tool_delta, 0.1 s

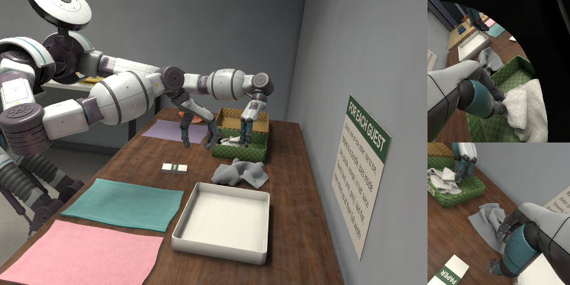R -13 471 1318, 0 100 -1, 98 0 18, 49, tips 21 23 153, 30 93 154, 6 93 154. L 187 540 1609, -1 100 -2, 31 2 95, 0, tips 21 -52 154, 33 -67 156, 6 -56 152. Base. Camera 1402, 3 33 94, 100 -9 0

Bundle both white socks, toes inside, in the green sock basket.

R500500500500500500499t500500500i500500500m500500500 L503501493t504466485i495526489m501506497 B500500500
